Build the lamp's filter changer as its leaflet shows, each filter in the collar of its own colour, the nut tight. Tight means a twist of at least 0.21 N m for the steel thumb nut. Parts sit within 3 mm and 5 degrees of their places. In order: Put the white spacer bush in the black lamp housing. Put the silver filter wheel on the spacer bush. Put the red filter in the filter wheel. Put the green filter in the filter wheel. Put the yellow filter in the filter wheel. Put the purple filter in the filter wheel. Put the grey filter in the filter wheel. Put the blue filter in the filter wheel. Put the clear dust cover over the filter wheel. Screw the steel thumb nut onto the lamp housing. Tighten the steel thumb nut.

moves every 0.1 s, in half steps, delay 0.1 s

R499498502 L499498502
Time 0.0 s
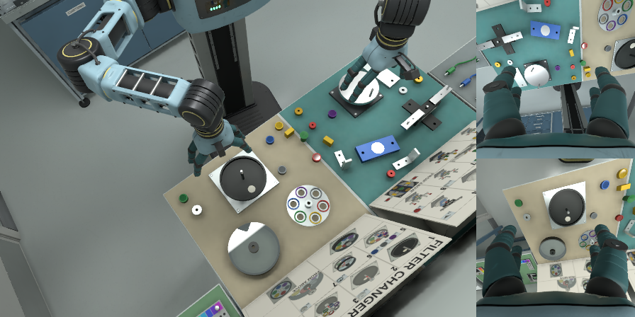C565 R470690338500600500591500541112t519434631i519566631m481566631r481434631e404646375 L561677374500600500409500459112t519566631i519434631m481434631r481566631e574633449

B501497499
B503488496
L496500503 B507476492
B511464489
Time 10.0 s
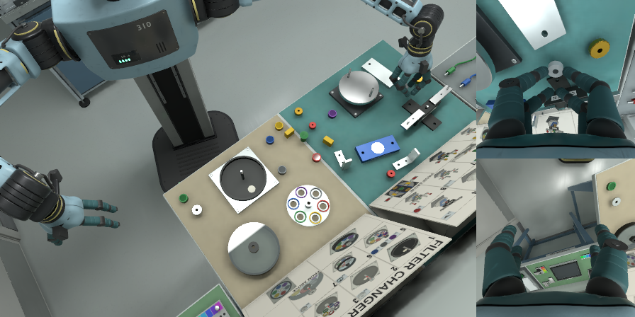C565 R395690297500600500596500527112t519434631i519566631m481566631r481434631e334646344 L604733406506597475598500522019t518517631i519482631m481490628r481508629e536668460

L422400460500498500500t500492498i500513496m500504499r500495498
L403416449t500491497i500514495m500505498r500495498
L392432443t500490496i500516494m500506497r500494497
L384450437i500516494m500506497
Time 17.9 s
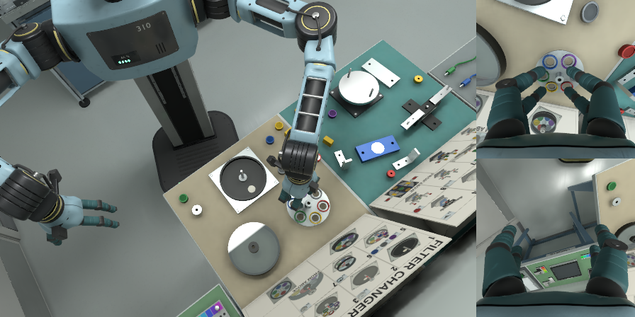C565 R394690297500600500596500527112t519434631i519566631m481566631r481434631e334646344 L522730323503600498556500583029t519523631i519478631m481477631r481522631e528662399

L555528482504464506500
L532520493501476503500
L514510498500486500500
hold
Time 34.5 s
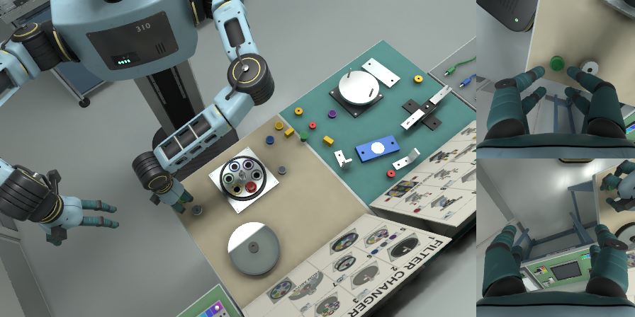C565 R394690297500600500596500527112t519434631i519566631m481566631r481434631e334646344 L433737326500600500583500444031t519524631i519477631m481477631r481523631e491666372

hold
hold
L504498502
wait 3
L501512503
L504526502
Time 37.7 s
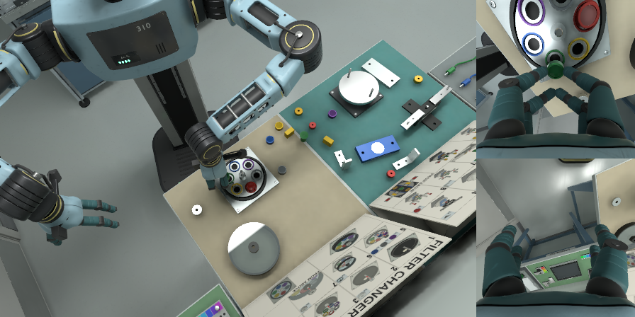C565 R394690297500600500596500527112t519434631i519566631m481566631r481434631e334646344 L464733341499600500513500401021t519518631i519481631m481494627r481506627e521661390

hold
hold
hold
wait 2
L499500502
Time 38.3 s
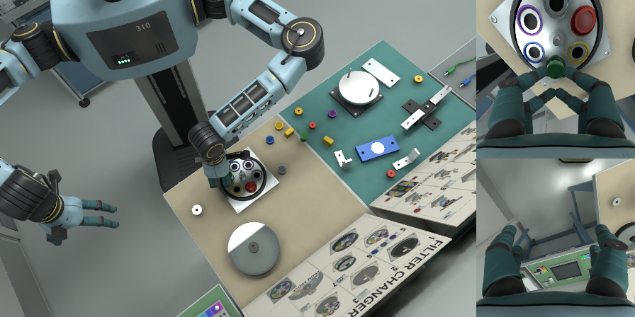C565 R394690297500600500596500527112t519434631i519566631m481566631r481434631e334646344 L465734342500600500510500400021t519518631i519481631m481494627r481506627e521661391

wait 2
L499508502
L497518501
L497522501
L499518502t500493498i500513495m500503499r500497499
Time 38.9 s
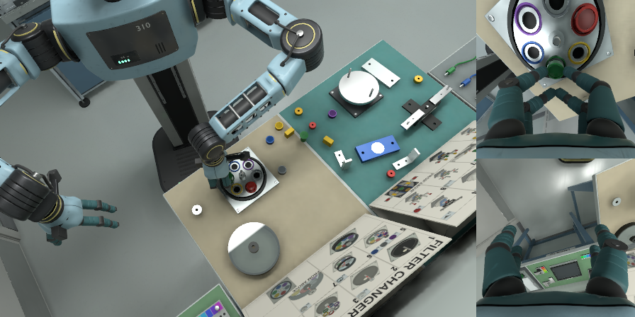C565 R394690297500600500596500527112t519434631i519566631m481566631r481434631e334646344 L464736342500600500510500400021t519518631i519481631m481494627r481506627e521662390

L501510503t500498500i500505499m500501500r500499500
L501506503t500501500i500499500m500499500r500501500
Lt500503500i500497500m500497500r500503500
Lt500505500i500495500m500495500r500505500
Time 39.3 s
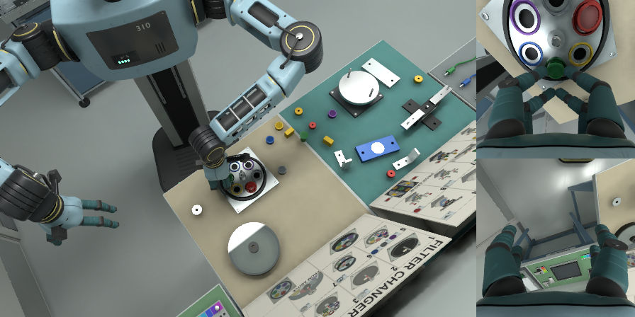C565 R394690297500600500596500527112t519434631i519566631m481566631r481434631e334646344 L464738341500600500510500400024t519520631i519480631m481493627r481507627e520663390

Lt500506500i500494500m500489502r500511502
Lt500503500i500497500m500488503r500512503
Lm500489503r500511503
Lm500492502r500508502
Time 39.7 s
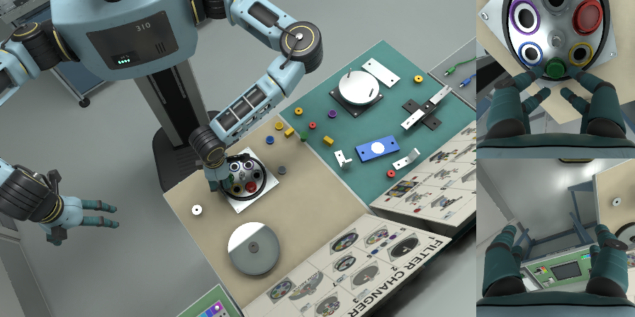C565 R394690297500600500596500527112t519434631i519566631m481566631r481434631e334646344 L464738341500600500510500400033t519525631i519475631m481481630r481519630e520663390

hold
Lm500497501r500503501
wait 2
L500476504
L505454509
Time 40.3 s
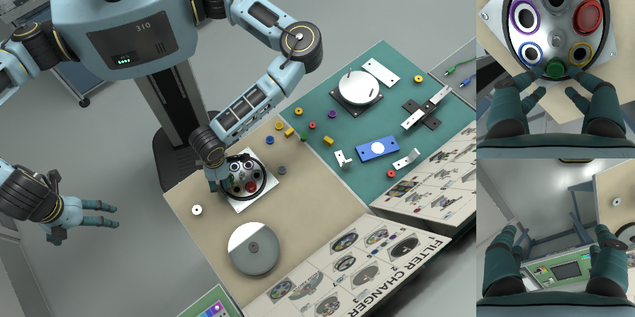C565 R394690297500600500596500527112t519434631i519566631m481566631r481434631e334646344 L464738341500600500510500400033t519525631i519475631m481476631r481524631e520663390

L517430524500504500500
L533424542500510500500
L555436566500514500500
L570456585502518501500
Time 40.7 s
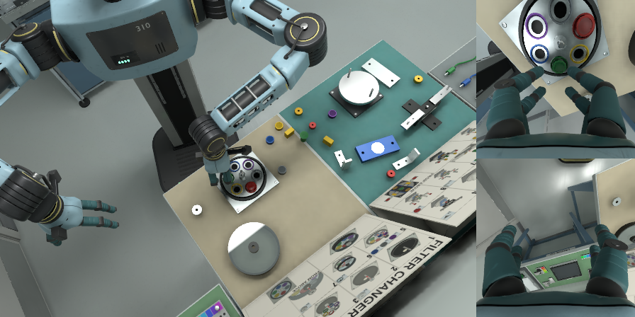C565 R394690297500600500596500527112t519434631i519566631m481566631r481434631e334646344 L468727346500600499507499400033t519525631i519475631m481476631r481524631e526658397

L581482599502520501500
L584502603503520499500
L584518603503520499500
L582528602503520499500
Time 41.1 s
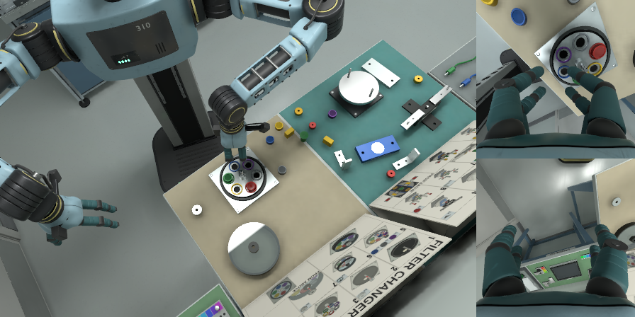C565 R394690297500600500596500527112t519434631i519566631m481566631r481434631e334646344 L481724361500600499496499400033t519525631i519475631m481476631r481524631e537659417

L580536601503520499500
L578542600503518499500
L572546590501518498500
L564544580501516498500
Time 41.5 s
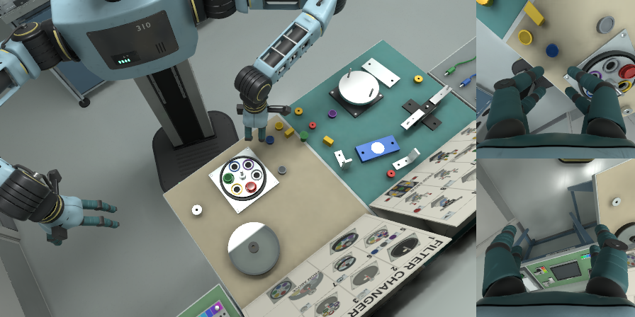C565 R394690297500600500596500527112t519434631i519566631m481566631r481434631e334646344 L495730377499600499485499401033t519525631i519475631m481476631r481524631e540664441

L547538558501514498500
L529530541503512499500
L515518520
hold
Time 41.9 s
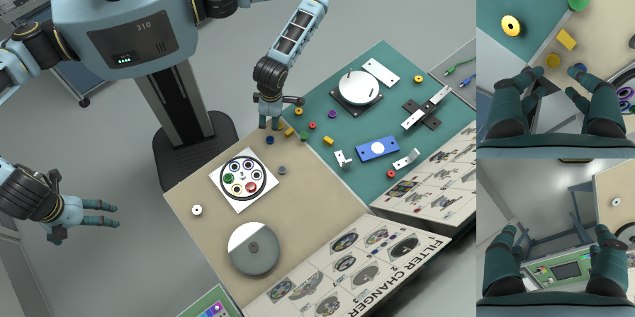C565 R394690298500600500596500527112t519434631i519566631m481566631r481434631e334646344 L503736386499600500477499403033t519525631i519475631m481476631r481524631e539665452

hold
hold
L499512502
L498526499
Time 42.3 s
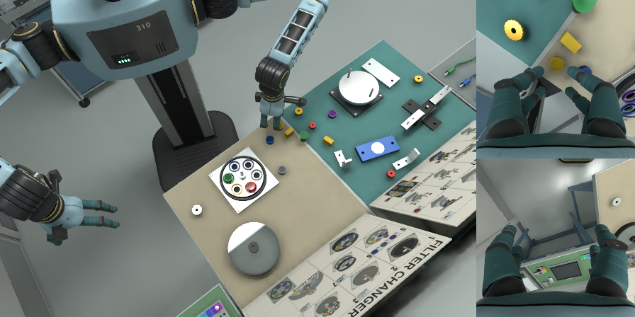C565 R394690297500600500596500527112t519434631i519566631m481566631r481434631e334646344 L504737387500600500476500403033t519525631i519475631m481476631r481524631e538666453

L498534499
L498532499t500495500i500505500m500505500r500495500
L499524502
L499516502t500495500i500505500m500505500r500495500
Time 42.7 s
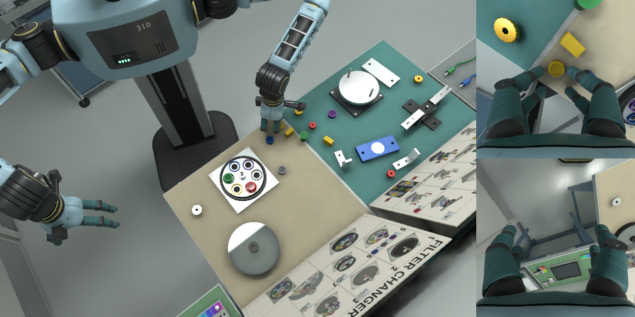C565 R394690297500600500596500527112t519434631i519566631m481566631r481434631e334646344 L503743387500600501476501403027t519521631i519478631m481479631r481521631e539666451

L499508502t500495500i500505500m500505500r500495500
Lt500499500i500501500m500501500r500499500
Lt500496499i500507498m500506498r500494498
Lt500493497i500513495m500511495r500489495
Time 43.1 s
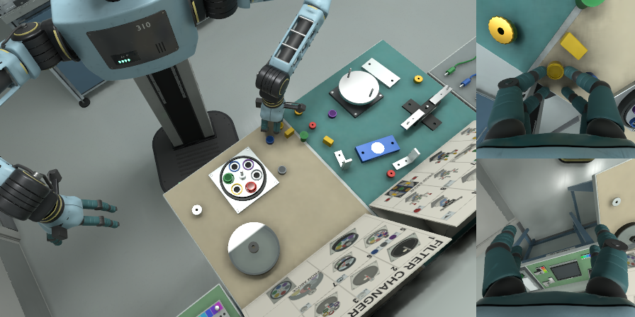C565 R394690297500600500596500527112t519434631i519566631m481566631r481434631e334646344 L504744387500600500476500403023t519519631i519480631m481483631r481517631e539666450

Lt500490496i500517493m500515494r500485494
Li500516494
L495490496498498499500t500489496i500517494
L491474487498492499500
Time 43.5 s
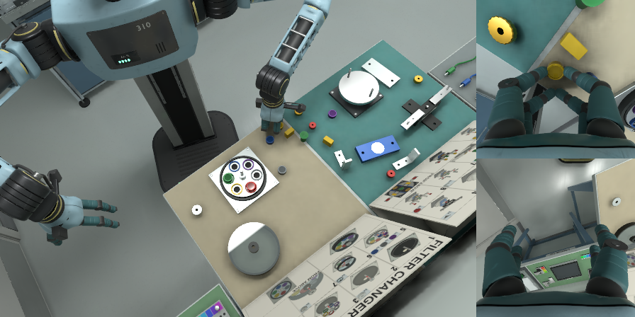C565 R394690297500600500596500527112t519434631i519566631m481566631r481434631e334646344 L504744387500600500476500403020t519518630i519482631m481494627r481506627e539666450

L480460468500480500500
L468450447500462500500
L457444424500446500500e509480398
Re503496499 L448444410500438500500e502472381
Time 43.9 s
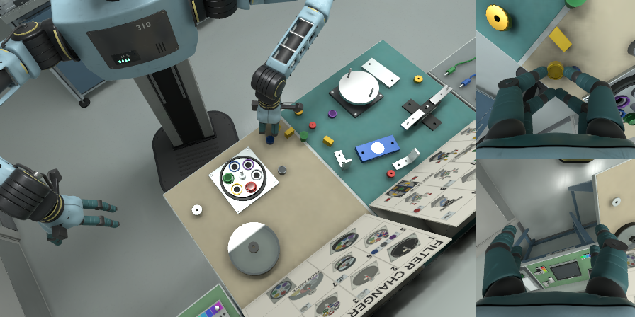C565 R394690298500600500596500527112t519434631i519566631m481566631r481434631e334646344 L500738381500600500490500401020t519518630i519481631m481494627r481506627e540666446

L445444402500436500500e491468371
L443448402500436500500e481470373
L444452400498436499500
L443456397497436501500
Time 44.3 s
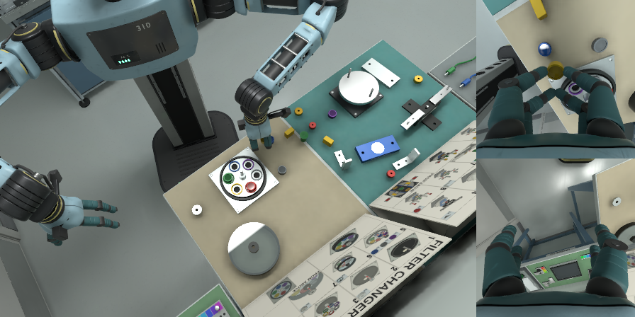C565 R394690297500600500596500527112t519434631i519566631m481566631r481434631e334646344 L491729364500600501527501404020t519518630i519481631m481494627r481506627e539661425

L443464397497436501500
L444472395497434501500
L446486396498432499500
L448504397498428499500
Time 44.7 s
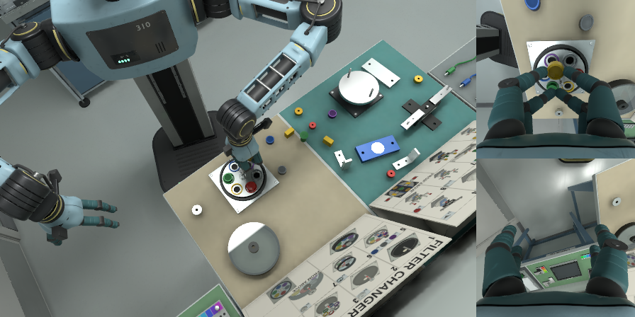C565 R394690297500600500596500527112t519434631i519566631m481566631r481434631e334646344 L480723344500600501565500424020t519518630i519481631m481494627r481506627e529657402

L455526409497432501500e438506417
L466548428497440501500
L481558453497454501500
L492554476497468501500
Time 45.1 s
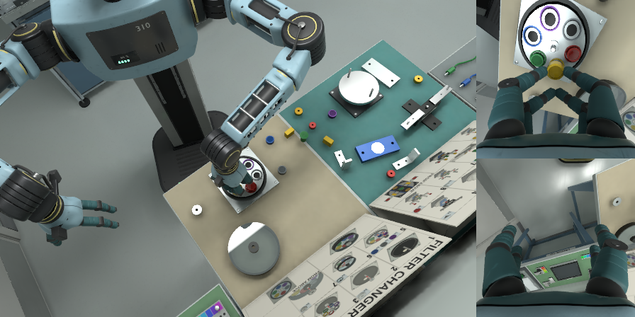C565 R394690297500600500596500527112t519434631i519566631m481566631r481434631e334646344 L473729331500600501587501452020t519518630i519481631m481494627r481506627e520659390

L499540493
hold
L503508504498498499500
hold
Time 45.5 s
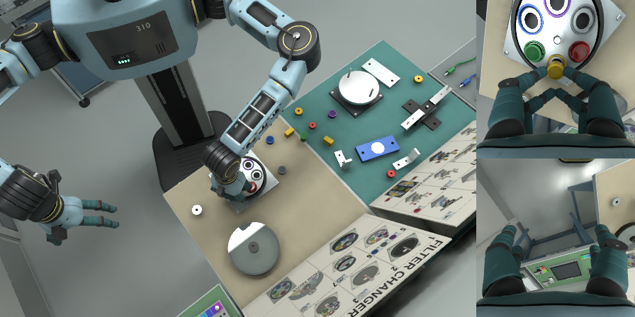C565 R394690297500600500596500527112t519434631i519566631m481566631r481434631e334646344 L473734329500600500591500458020t519518630i519481631m481494627r481506627e519661388

hold
hold
L501510503
L503520504
L501524503
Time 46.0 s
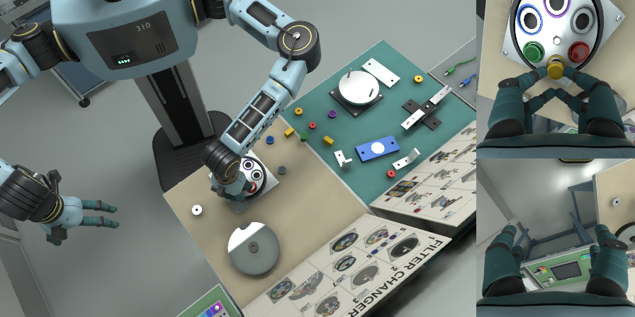C565 R394690297500600500596500527112t519434631i519566631m481566631r481434631e334646344 L473735329500600500591500459020t519518630i519481631m481494627r481506627e519662388

L501518503t500493498i500513496m500503499r500497499
Lt500498500i500505499m500501500r500499500
L501504503t500501500i500499500m500499500r500501500
Lt500503500i500497500m500497500r500503500
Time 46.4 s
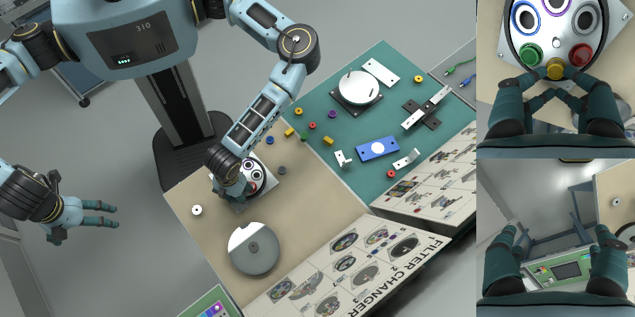C565 R394690297500600500596500527112t519434631i519566631m481566631r481434631e334646344 L473738329500600500591500458022t519519631i519481631m481493627r481507627e519663388

Lt500505500i500495500m500495500r500505500
hold
L499500502t500502500i500498500m500492502r500508502
Lm500490503r500510503
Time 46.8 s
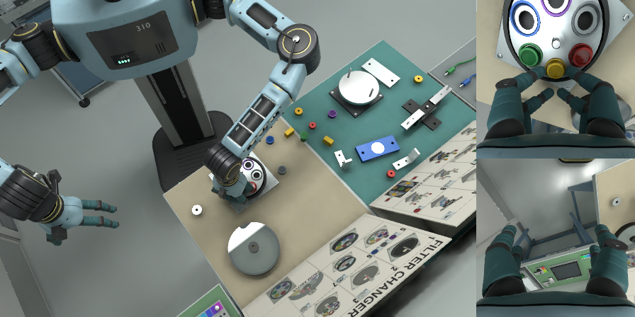C565 R394690297500600500596500527112t519434631i519566631m481566631r481434631e334646344 L473738329500600500591500459031t519523631i519476631m481489627r481511627e519663388

Lm500490503r500510503
Lt500501500m500492502r500508502
hold
Lm500497501r500503501
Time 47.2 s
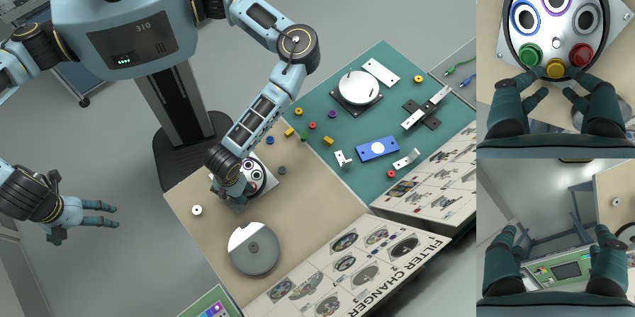C565 R394690297500600500596500527112t519434631i519566631m481566631r481434631e334646344 L473738329500600500591500459031t519523631i519476631m481479630r481521630e519663388

Lm500498501r500502501
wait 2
L503476504
L507452508
L523426522500508500500
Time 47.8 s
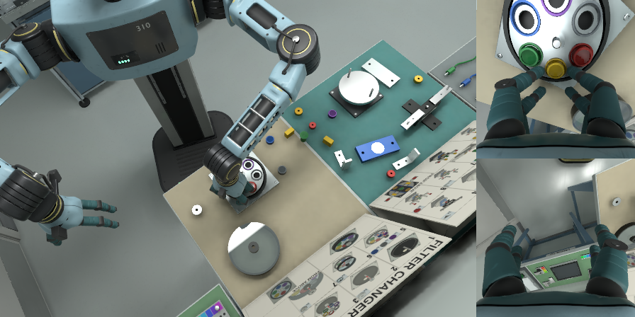C565 R394690297500600500596500527112t519434631i519566631m481566631r481434631e334646344 L473736329500600500591500459032t519524631i519476631m481476631r481524631e519662389

L539418539500518500500
L562428561500528500500
L579446576500536500500
L592468586500540500500
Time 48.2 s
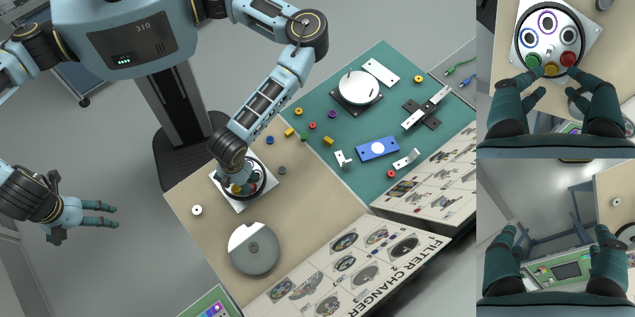C565 R394690297500600500596500527112t519434631i519566631m481566631r481434631e334646344 L479725334500600499587500451032t519524631i519476631m481476631r481524631e525658395

L598484592503540499500
L599498594503540499500
L599506594503538499500
L599514594503538499500
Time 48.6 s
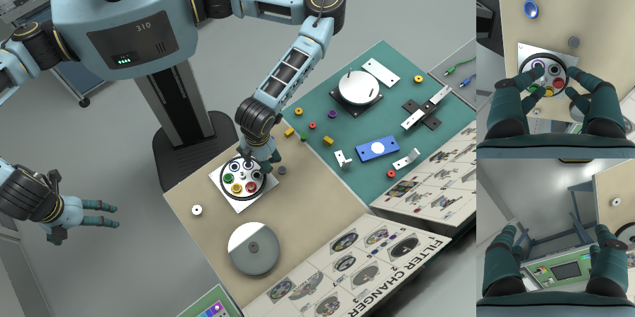C565 R394690297500600500596500527112t519434631i519566631m481566631r481434631e334646344 L497721350500600499572499431032t519524631i519476631m481476631r481524631e537659419

L599518594503538499500
L599524594503538499500
L597528593503538499500
L598532592501538498500
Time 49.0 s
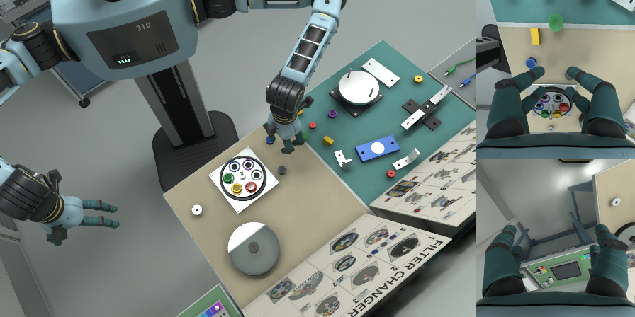C565 R394690297500600500596500527112t519434631i519566631m481566631r481434631e334646344 L514724366499600499556500417032t519524631i519476631m481476631r481524631e540662440

L598534592501538498500
L598536592501538498500
L595536593501538498500e472516591
L587536586501538498500e472514580
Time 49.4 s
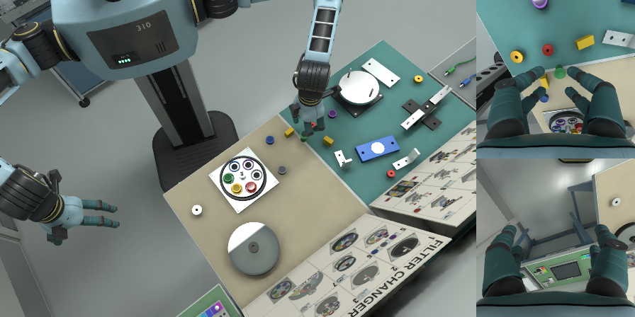C565 R394690297500600500596500527112t519434631i519566631m481566631r481434631e334646344 L531730380499600499536500407032t519524631i519476631m481476631r481524631e537665459

L574534576501536498500e474516563
L555528556501532498500
L537522538501526498500
L519512520501518498500
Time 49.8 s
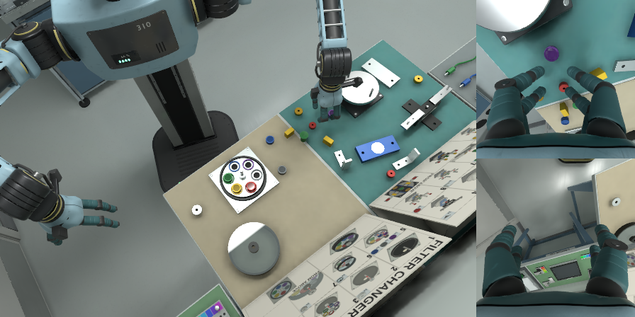C565 R395690298500600500596500527112t519434631i519566631m481566631r481434631e334646344 L542735391499600499518500402032t519524631i519476631m481476631r481524631e534667467

hold
hold
hold
hold
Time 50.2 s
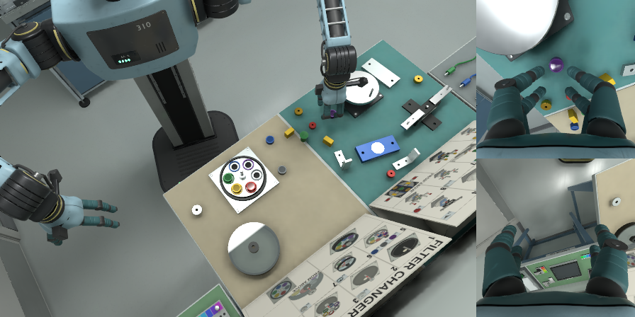C565 R395690297500600500596500527112t519434631i519566631m481566631r481434631e334646344 L545737394500600500510500401032t519524631i519476631m481476631r481524631e533667468

hold
hold
L496498500
hold
L496498500
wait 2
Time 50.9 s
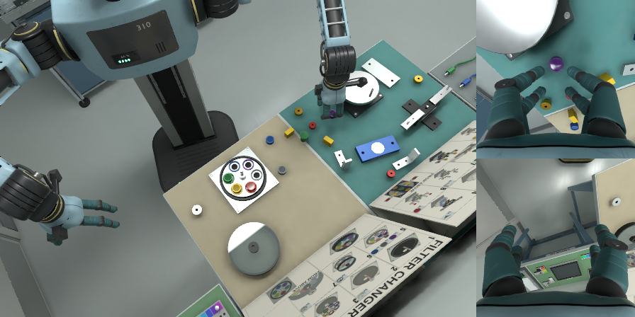C565 R395690297500600500596500527112t519434631i519566631m481566631r481434631e334646344 L545737394500600500510500401032t519524631i519476631m481476631r481524631e533667468

L497512501
L496524500
L496532500
L498530499t500496500i500505500m500505500r500495500
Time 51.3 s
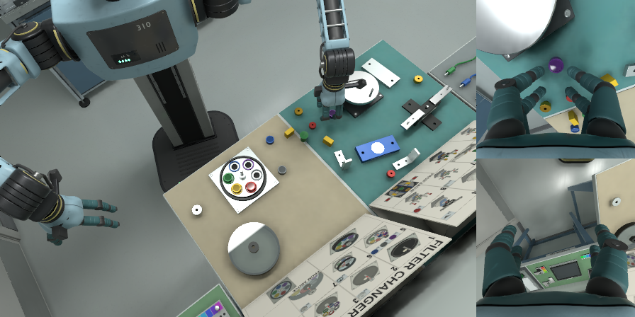C565 R395690297500600500596500527112t519434631i519566631m481566631r481434631e334646344 L545740393500600500510500401032t519524631i519476631m481476631r481524631e533667468

L497524501
L497516501t500496500i500505500m500505500r500495500
Lt500496500i500505500m500505500r500495500
Lt499500500i500502499m500501499r500499499
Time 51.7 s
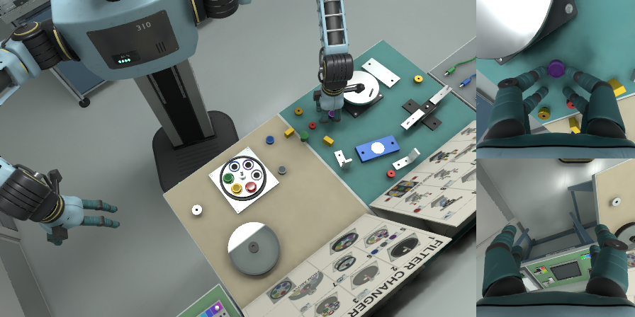C565 R395690297500600500596500527112t519434631i519566631m481566631r481434631e334646344 L544744393500600500510500401024t519520631i519480631m481481631r481519631e534667466

L499500502t500496499i500507498m500506498r500494498
Lt500493498i500512496m500511496r500489496
Lt500491497i500514495m500513495r500487495
Li500514495
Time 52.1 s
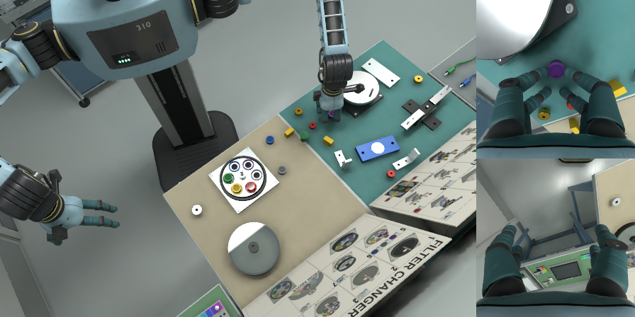C565 R394690297500600500596500527112t519434631i519566631m481566631r481434631e334646344 L545744393500600500510500401021t519519631i519482631m481488629r481512629e534667466

L494488499500502500500t500489496i500516494m500507497r500493497
L487470494500506500500
L471456486500520500500i500517494m500505499r500495499
L452452479500544500500
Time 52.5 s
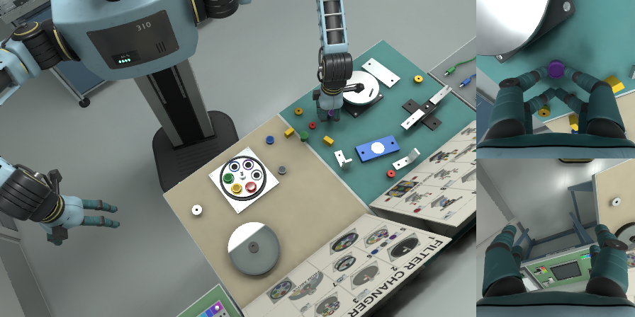C565 R395690297500600500596500527112t519434631i519566631m481566631r481434631e334646344 L543740392500600500507500400020t519519630i519482631m481494627r481506627e534667466

L431458469500568500500
L415466459500582500500m500505498r500495498
L407474453500588500500
L403480449499588502500
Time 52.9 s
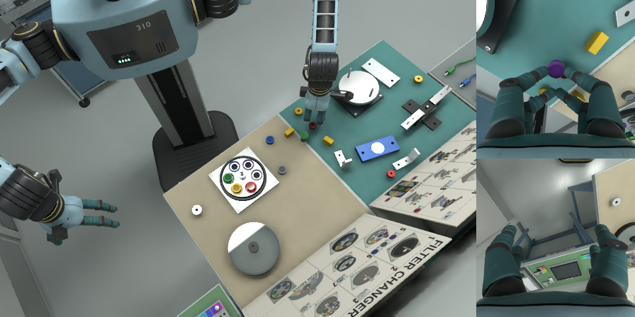C565 R394690298500600500596500527112t519434631i519566631m481566631r481434631e334646344 L532735387501600500471500404020t519519630i519482631m481494628r481506628e535666464

L402484446501588503500
L402486446501586503500
L403490444500584500500
Re503500499 L403492442499584502500e511486399
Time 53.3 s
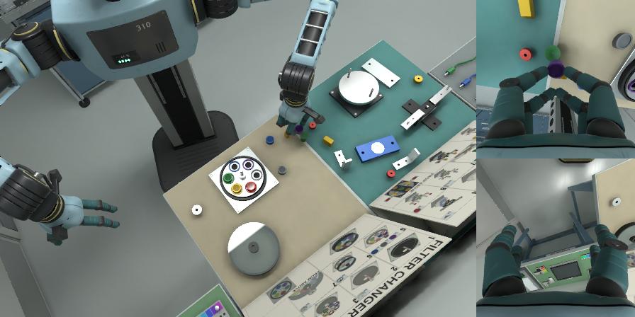C565 R395690297500600500596500527112t519434631i519566631m481566631r481434631e334646344 L516732378500600501427501431020t519519630i519482631m481494628r481506628e539665452

L406496441499586502500
L407498440499586502500
L411500440499588502500
L411502440499590502500
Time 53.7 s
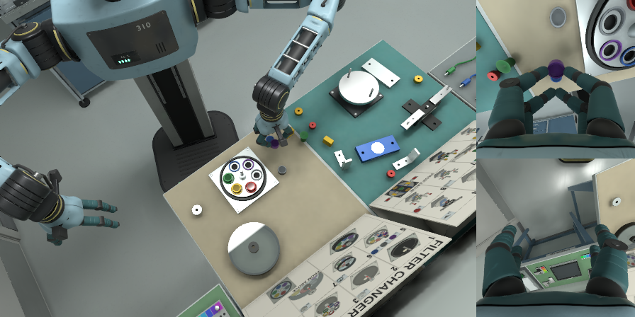C565 R394690297500600500596500527112t519434631i519566631m481566631r481434631e334646344 L498732367500600501402501481020t519519630i519482631m481494628r481506628e540662429

L423506443499586502500
L437508452497580501500e477492418
L457508466497566501500
L475508479497548501500
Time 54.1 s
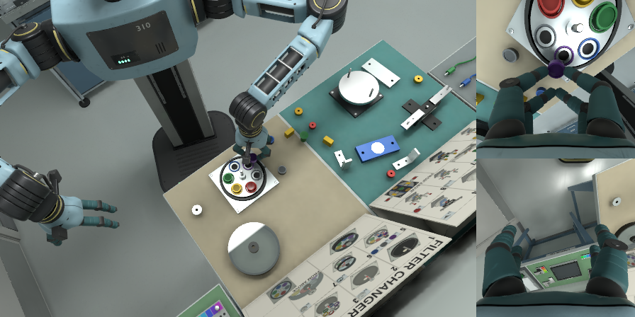C565 R394690297500600500596500527112t519434631i519566631m481566631r481434631e334646344 L487733358500600501404500529020t519519630i519482631m481494628r481506628e536661414

L489506490499530502500
L497502496499516502500
L500500500
hold
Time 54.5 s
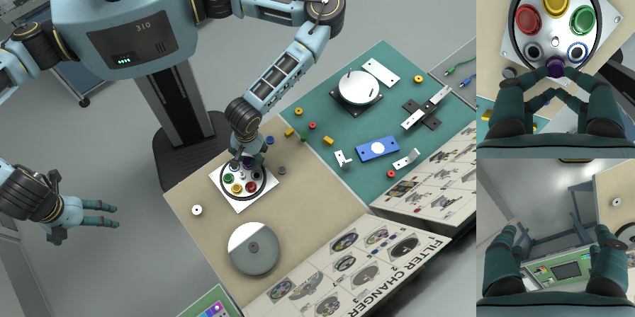C565 R394690297500600500596500527112t519434631i519566631m481566631r481434631e334646344 L485734356500600501409500542020t519519630i519482631m481494628r481506628e535661412

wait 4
L501500503
hold
Lt500490497i499518493
hold
hold
L500508504
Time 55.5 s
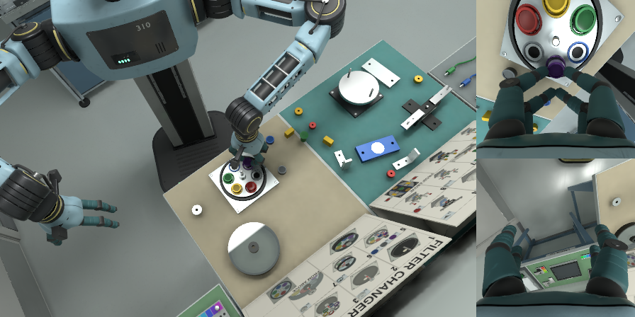C565 R394690297500600500596500527112t519434631i519566631m481566631r481434631e334646344 L486734357500600500409499542020t519519630i519482631m481494628r481506628e535661412

L502518505
L502522505
L501518503t500492498i499513495m500504498r500496498
L499510502t500497499i500504498m500501499r500499499
